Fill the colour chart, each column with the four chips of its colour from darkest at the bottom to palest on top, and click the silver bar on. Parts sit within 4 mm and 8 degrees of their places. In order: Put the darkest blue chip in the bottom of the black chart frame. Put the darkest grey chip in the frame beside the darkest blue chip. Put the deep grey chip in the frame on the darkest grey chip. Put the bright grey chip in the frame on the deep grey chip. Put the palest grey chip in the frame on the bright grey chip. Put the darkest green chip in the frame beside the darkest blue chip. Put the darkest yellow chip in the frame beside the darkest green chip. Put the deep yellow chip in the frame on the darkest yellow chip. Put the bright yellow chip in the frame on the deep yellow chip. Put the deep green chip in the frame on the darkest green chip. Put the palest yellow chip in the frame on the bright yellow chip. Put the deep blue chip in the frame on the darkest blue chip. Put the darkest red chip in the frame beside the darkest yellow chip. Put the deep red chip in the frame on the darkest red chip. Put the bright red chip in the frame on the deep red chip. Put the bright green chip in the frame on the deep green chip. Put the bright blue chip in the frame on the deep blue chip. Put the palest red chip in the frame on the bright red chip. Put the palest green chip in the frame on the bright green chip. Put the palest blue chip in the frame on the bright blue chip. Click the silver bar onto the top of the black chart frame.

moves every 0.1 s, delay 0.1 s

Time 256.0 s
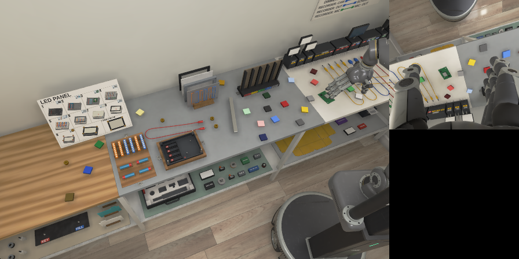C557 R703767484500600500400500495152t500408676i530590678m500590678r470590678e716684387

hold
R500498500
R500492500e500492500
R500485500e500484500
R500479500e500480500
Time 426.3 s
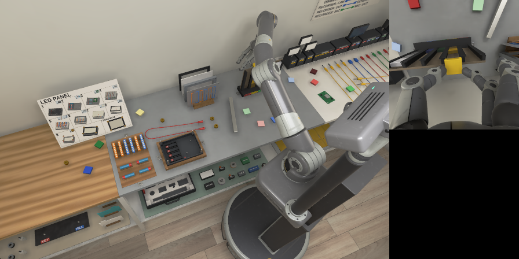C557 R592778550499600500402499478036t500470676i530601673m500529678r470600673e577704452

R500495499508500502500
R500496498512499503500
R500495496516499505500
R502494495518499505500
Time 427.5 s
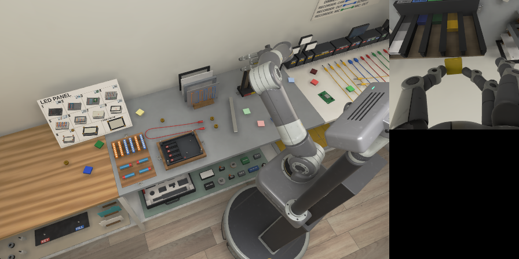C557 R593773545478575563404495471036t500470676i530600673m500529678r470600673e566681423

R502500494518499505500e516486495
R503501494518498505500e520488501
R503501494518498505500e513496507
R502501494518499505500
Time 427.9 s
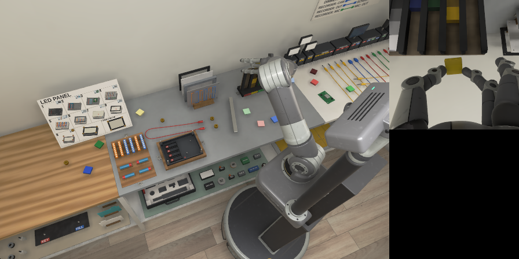C557 R594773543471553579405495469036t500470676i530600673m500529678r470600673e573675421

R501502495518499505500
R501503495519498506500
R503503495519498506500
R503503495519498505500
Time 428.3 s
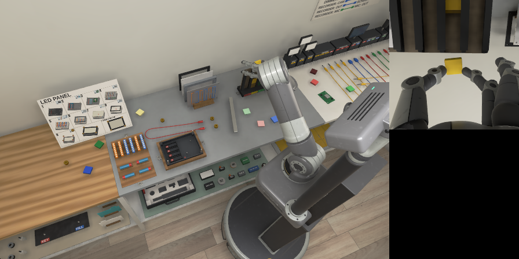C557 R595773540467528590406496466036t500470676i530600673m500529678r470600673e574679428

R501504496518498505500
R500506497516498505500
R500505499513498504500
R500503500509499503500
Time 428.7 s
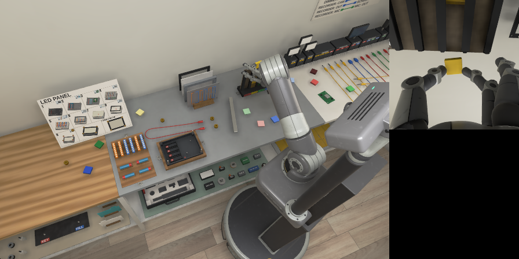C557 R596774539464503593407499464036t500470676i530600673m500529678r470600673e579687441

R499502500505499502500
hold
R499500500501499500500
hold
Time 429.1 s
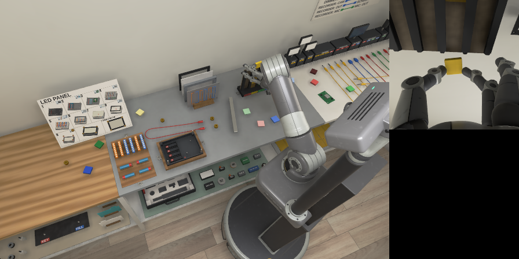C557 R596775539464496593407499464036t500470676i530600673m500529678r470600673e581691446

hold
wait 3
R500504502501499501500
R500507503502499501500
R501508502502500501500
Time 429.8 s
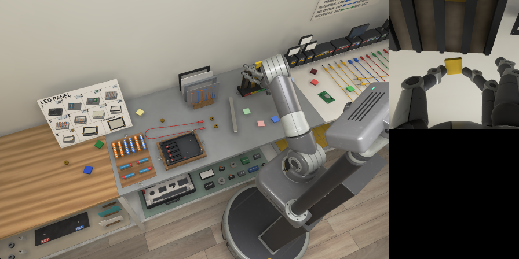C557 R595775539463495593407499463036t500470676i530600673m500529678r470600673e582692447

R500506501
R499504499500500501500
R498501499499499503500
R500501501497499507500
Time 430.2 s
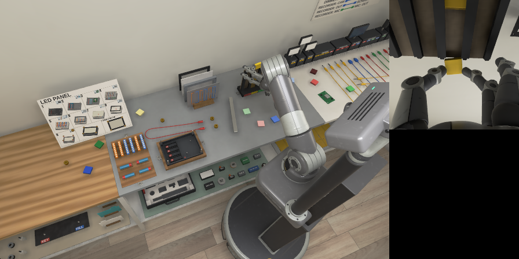C557 R595778540463493593407498463036t500470676i530600673m500529678r470600673e583695450

R502502502495499511500
R501501502497500508500
R500500502499500503500
R500502502499500500500
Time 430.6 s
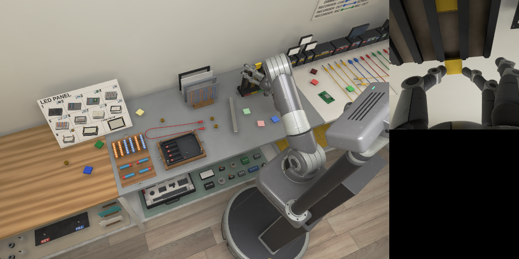C557 R596779540463493593409485462035t500470676i530600673m500529678r470600673e586695451

R500504501498500499500
hold
hold
hold
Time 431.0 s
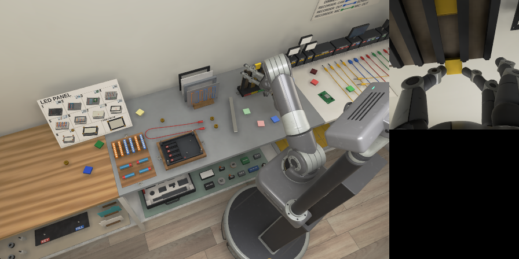C557 R595780541463495593409485463035t500470676i530600673m500529678r470600673e585695451

hold
hold
R500501500
R500503500t500504499m500494499
R500503500t500501500m500498500
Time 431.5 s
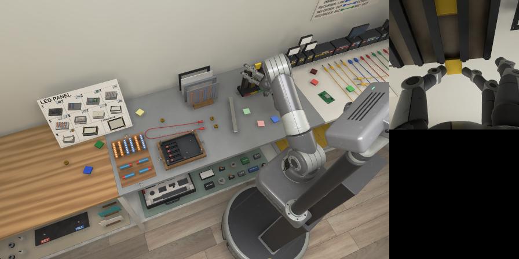C557 R595780541463495593409485463035t500470676i530600673m500529678r470600673e585695451

Rt500499500m500501500
Rt500498500m500502500
R500500499t500496500m500503500
R500496492499499499500t500495500m500504500
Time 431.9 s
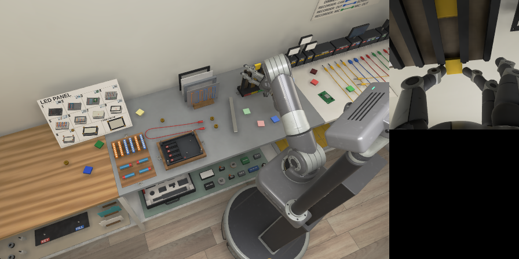C557 R595781541463495593409485463038t500469676i530600673m500530678r470600673e586696451

R497490483497498499500t500489500i500512493m500508500r500512493e494485486
R487485477494497497500t500491500i500516491r500516490
R473484476491495494500t500495500i500516490r500516490
R463485478488494493500i500513490r500512491
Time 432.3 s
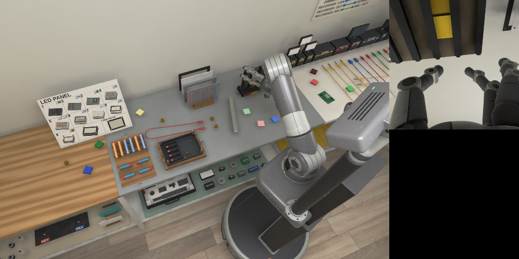C557 R593777534460500592409485461053t500461676i530610668m500537679r470609668e583689445

R457487481487494493500i500506495r500510493
R453491483486494493500i500508493
R452494485486493492500
R451496488486493492500r500502498e494479455
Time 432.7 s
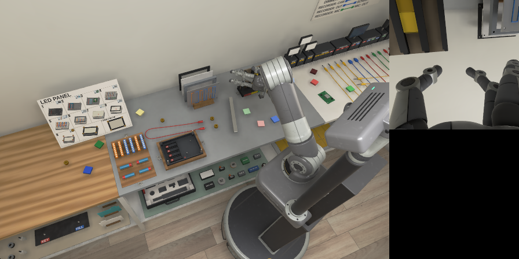C557 R574772525453522585412487455056t500459676i530620662m500539679r470623659e575675423

R451497489486493492500i500505496
R450499490486493492500
R451500491486494493500i500503497
R453499492487494493500i500501499
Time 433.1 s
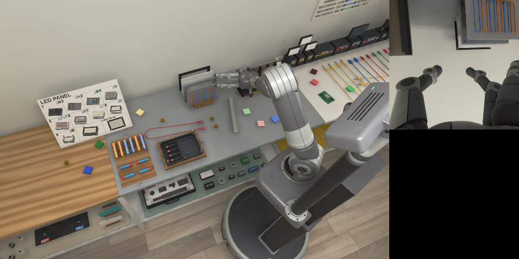C557 R552772520448544573416488447057t500459676i530624658m500539679r470624657e574667406

R455498492488494493500
R460495493489494494500e506495494
R467491495490495495500e500498495
R477488497492496495500e501498496
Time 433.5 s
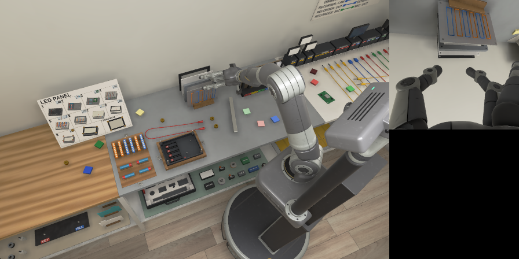C557 R533771516447561559420486442057t500459676i530625657m500539679r470625657e576664401

R487486498494497496500e507496497
R495489499
hold
R500500499
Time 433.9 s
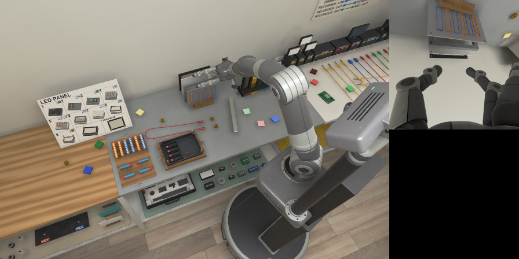C557 R526766515448568552421486440057t500459676i530625657m500539679r470625657e578663399

hold
hold
hold
B499500500
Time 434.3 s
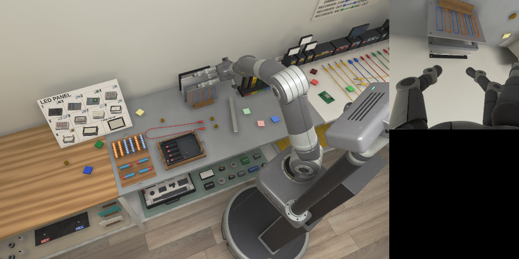C557 R526766515448569551421485440057t500459676i530625657m500539679r470625657e578662399

B491500500
B477500500
B469500500
B471500500
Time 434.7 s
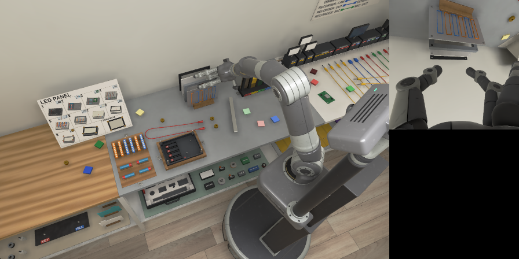C557 R528766512449569551421485440057t500459676i530625657m500539679r470625657e581663396

B484500501
B496500503
B501500509
B501500518
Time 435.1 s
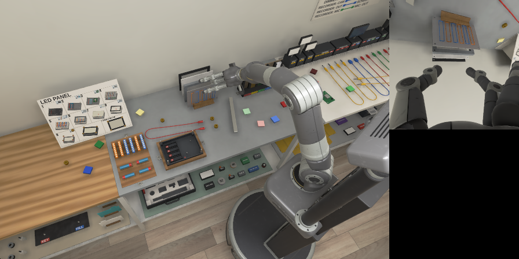C557 R533766504448568551421485440057t500459676i530625657m500539679r470625657e586662389

B500500526
R499499499 B500500533
B500500540
R499500500 B500500547
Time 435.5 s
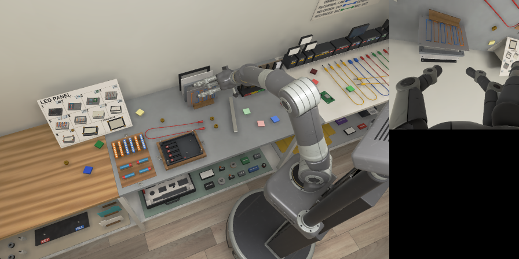C557 R522766497444569547426485434057t500459676i530625657m500539679r470625657e583662386

B500500553
R500500499 B500500558
B500500564
B500500569
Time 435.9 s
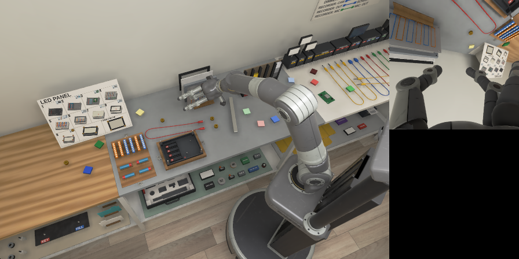C557 R501766477438569538438485423057t500459676i530625657m500539679r470625657e579663377

R499500499 B500500573
B500500576
R500499500500499500500 B500500578
B500500580
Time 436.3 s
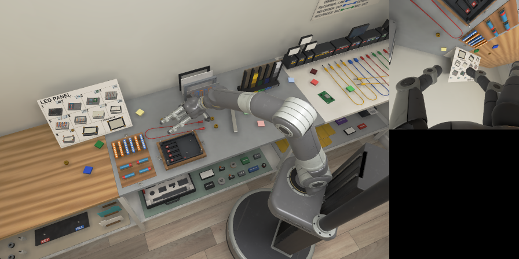C557 R477766444431569523456485411057t500459676i530625657m500539679r470625657e575663364

B500500581
B500500582
R500500499 B500500582
B500500580
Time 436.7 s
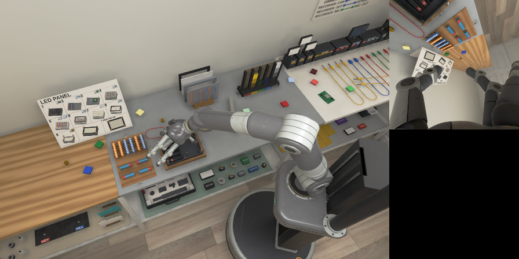C557 R460766402427569504480485403057t500459676i530625657m500539679r470625657e575663349

B500500578
R500500501 B500500576
B500500573
B500500568
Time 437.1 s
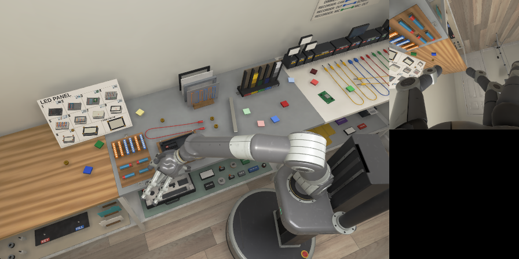C557 R453766358428569487504485401057t500459676i530625657m500539679r470625657e578663335

B500500563
B500500558
R500500501 B500500552
B500500546
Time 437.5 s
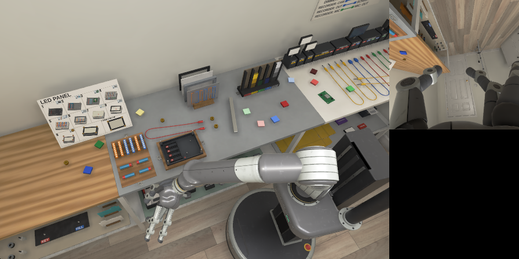C557 R456766323432569473523485404057t500459676i530625657m500539679r470625657e583663324

B500500539
R500500501 B500500532
B500500524
B500500516
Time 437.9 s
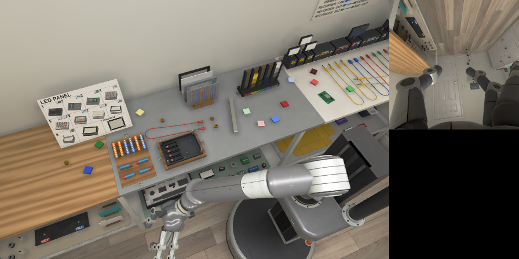C557 R461766301436569465535485408057t500459676i530625657m500539679r470625657e587663318

R500500502500501500500 B500500508
B502500502
B509500500
R499500500 B519500500
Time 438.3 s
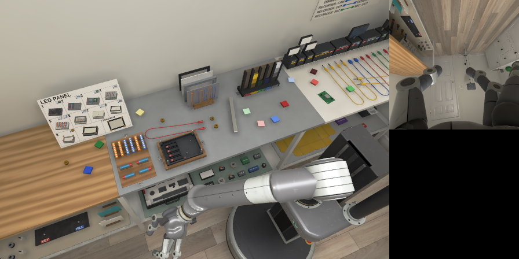C557 R463766296437569464537486408057t500459676i530625657m500539679r470625657e588662317

B529500500
B537500499
B545500499
B552500500
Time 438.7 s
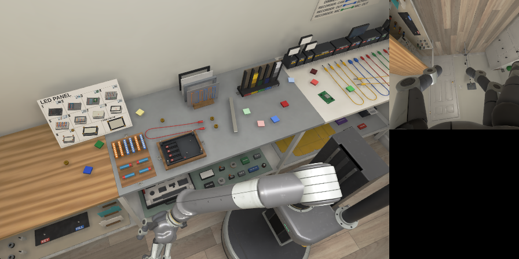C557 R452766291437568463537485408057t500459676i530625657m500539679r470625657e577662312

B558500500
B563500500
B566500500
B567500500
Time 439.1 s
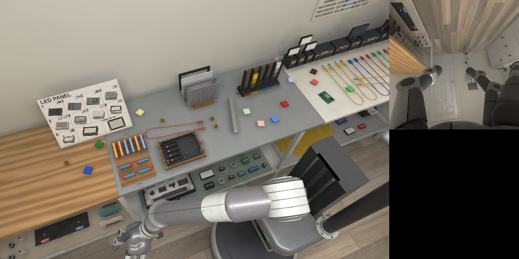C557 R429766281437569464537485408057t500459676i530625657m500539679r470625657e554662302

B567500500
B566500500
B563500500
B558500500
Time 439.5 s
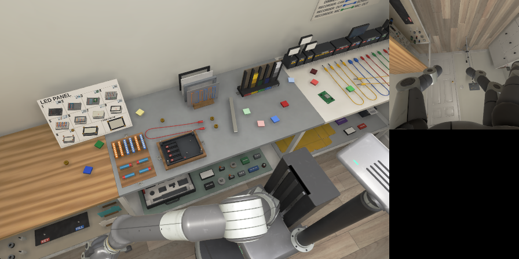C557 R402766270437569464537485408057t500459676i530625657m500539679r470625657e527662290

B552500500
B545500500
B537500500
B528500500
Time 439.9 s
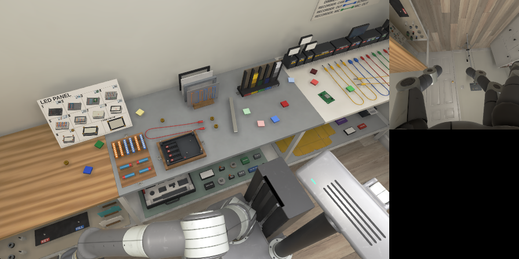C557 R380766260437569464537485408057t500459676i530625657m500539679r470625657e505663281

B519500500
B509500499
B502500497
B500500492
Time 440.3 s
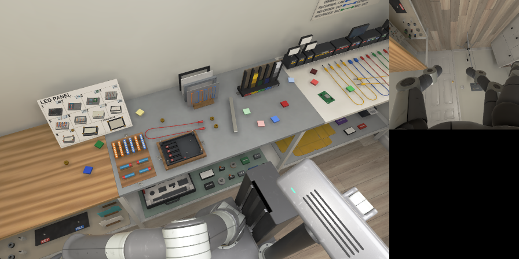C557 R371766257437569464537485408057t500459676i530625657m500539679r470625657e497663277

B500500484
B500500475
R499500501 B500500467
B499500461
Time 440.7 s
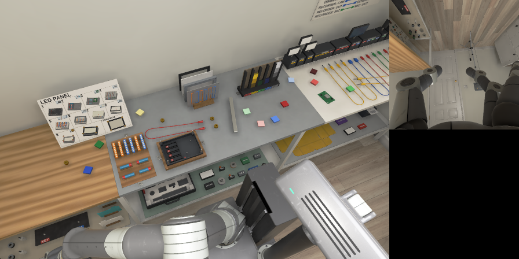C557 R369766265435569467533486407057t500459676i530625657m500539679r470625657e495662280

R500500501 B499500455
B500500448
R500500501 B500500441
B500500436
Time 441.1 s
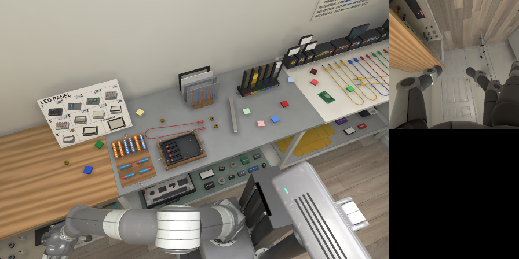C557 R364766290431569476520486403057t500459676i530625657m500539679r470625657e491663287

R500500501 B500500432
B500500429
R500500501 B500500425
B500500422
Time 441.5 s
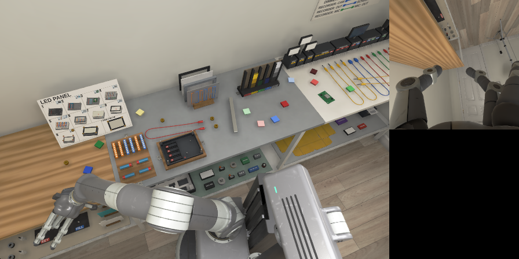C557 R363766327428569490499485401057t500459676i530625657m500539679r470625657e486663298

B500500420
B500500418
B500500418
B500500419
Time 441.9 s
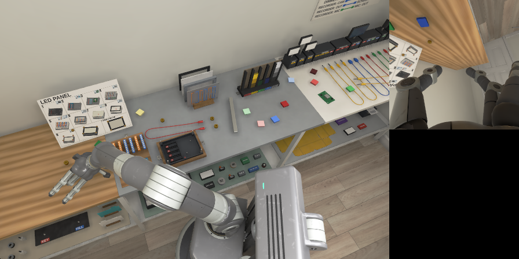C557 R371766371428569508475485404057t500459676i530625657m500539679r470625657e483663313

B500500420
B500500421
B500500423
B500500427
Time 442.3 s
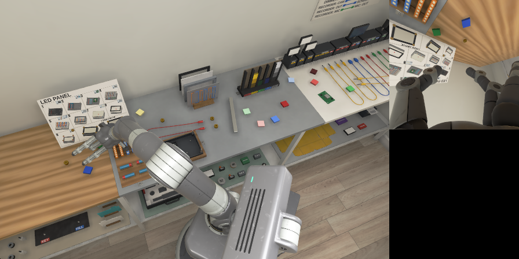C557 R390766412432569526452485413057t500459676i530625657m500539679r470625657e485663328

B500500432
B500500436
B500500441
B500500447
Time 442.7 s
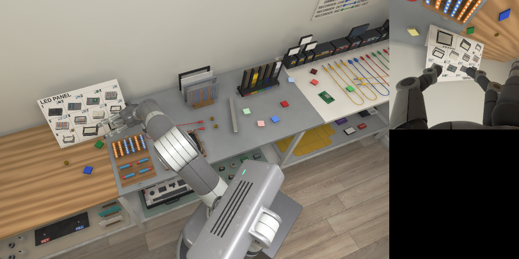C557 R414766443439569540435485425057t500459676i530625657m500539679r470625657e489663340

R499499499 B500500453
B500500460
B500500467
B500500475
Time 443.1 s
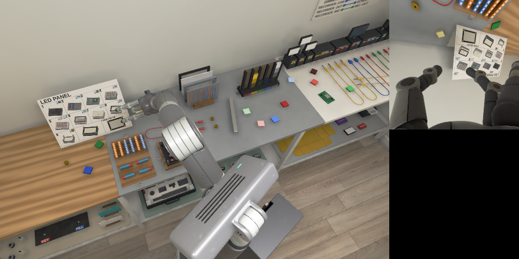C557 R434766460446569548425485436057t500459676i530625657m500539679r470625657e493663348

R499500499 B500500482
B500500490
R499500499
hold
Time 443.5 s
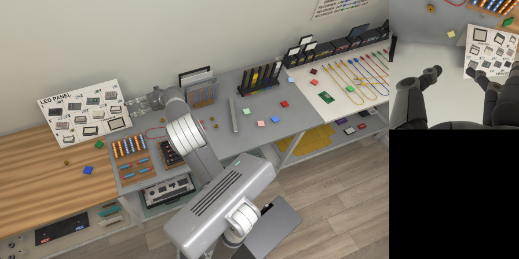C557 R443766466448569551421485440057t500459676i530625657m500539679r470625657e495662350

hold
hold
hold
B507500500
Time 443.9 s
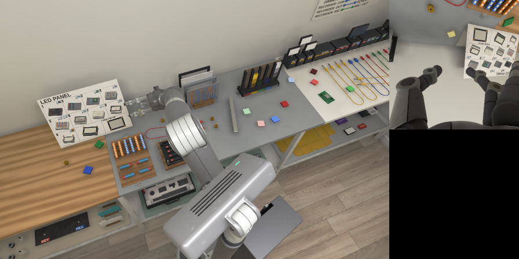C557 R443766466449569552421485440057t500459676i530625657m500539679r470625657e495662350

B521500500
B534500500
B537500500
B529500500
